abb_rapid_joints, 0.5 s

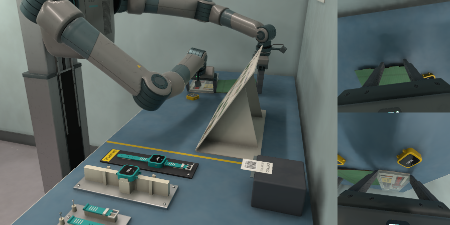R joints 52 -1 -78 92 -119 57 -13, 459 309 26, -7 70 -71, -100 -9 1, 116. L joints 81 41 -96 67 81 -80 34, 716 411 24, -2 14 -99, 9 -99 -14, 70. Torso joints 692. Base. Camera 769 -1068 472, -30 88 -38, 95 32 -1
T_ROB_R: MoveAbsJ [51.8,-0.5,-77.7,91.6,-119.3,56.8,-12.8], vmax, fine, tool0;
T_ROB_R: g_MoveTo 116.4;
T_ROB_L: MoveAbsJ [80.6,40.8,-96.2,67.5,81.3,-80.1,33.7], vmax, fine, tool0;
T_ROB_L: g_MoveTo 69.5;
Set_torso [692.4];
Set_base [0.0,0.0,0.0];

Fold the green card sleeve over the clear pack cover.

T_ROB_R: MoveAbsJ [51.9,-0.8,-78.2,91.3,-120.1,57.3,-12.3], vmax, fine, tool0;
T_ROB_R: g_MoveTo 106.2;
T_ROB_L: MoveAbsJ [82.0,37.2,-92.9,53.9,92.2,-91.5,20.1], vmax, fine, tool0;
Set_base [0.0,0.1,0.0];
